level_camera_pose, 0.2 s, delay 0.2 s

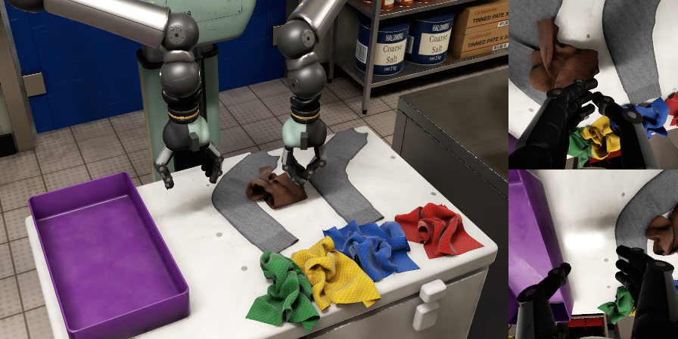R -136 800 1039, 0 100 1, 91 -1 42, 69, tips 0 -44 145, 23 42 147, 0 43 147, -23 43 147. L 104 839 1098, 1 100 1, 100 -1 -9, 0, tips 0 6 144, 23 -3 146, 0 -8 148, -23 -3 146. Base. Camera 1780, 0 60 80, 100 0 0
R466700510500600501591499542069t500500500i500500500m500500500r500500500 L526710524501600501600499491000t500500500i500500500m500500500r500500500 B500500500

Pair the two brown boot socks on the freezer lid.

R466700510500600501591499542070t500499500 L528710526495600501600505491018t500516501i500484501m500487500r500484501
